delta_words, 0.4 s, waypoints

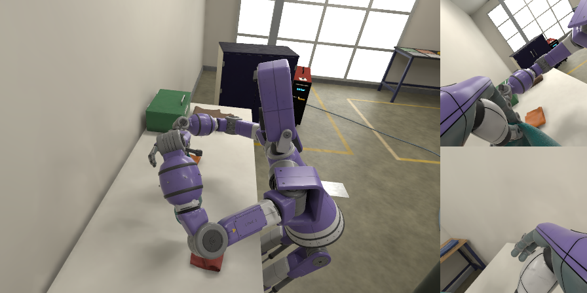R -180 737 982, 26 46 -85, -96 -1 -29, 70, tips 15 4 124, 21 89 126, 4 90 125, -12 89 122. L -78 585 837, 2 94 35, -5 35 -94, 0, tips 16 -41 125, 22 -50 126, 5 -49 126, -13 -46 122. Base. Camera 991, 5 54 84, 100 -9 0

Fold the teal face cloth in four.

R left 2 up 3 near 1 tipaway 1 ccw 2 open 1t500500500i500499500m500500500r500500500 L right 5 tipaway 0t504463480i496523488m500513493r500499500 B500500500
